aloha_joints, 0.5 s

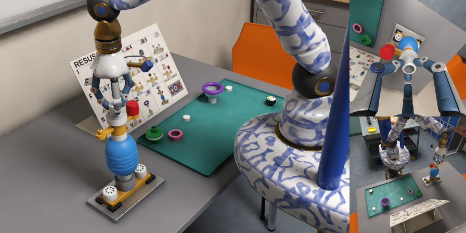R joints -45 25 -6 88 3 67 -46, 430 324 299, 0 2 -100, 9 100 2, 23, tips 0 -17 146, 19 11 146, -17 10 146. Torso joints 522. Base. Camera -248 896 833, 54 -64 -55, -78 -63 -3
[-0.791, 0.440, -0.104, 1.528, 0.060, 1.163, -0.806, 0.16, 0.000, -0.017, 0.146, 0.019, 0.011, 0.146, -0.017, 0.010, 0.146, 0.522, 0.000, 0.000, 0.000]

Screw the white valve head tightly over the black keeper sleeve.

[-0.963, 0.453, -0.328, 1.536, 0.155, 1.166, 0.240, 0.06, 0.001, 0.000, 0.137, -0.013, -0.004, 0.124, 0.014, -0.002, 0.126, 0.521, 0.000, 0.000, 0.000]
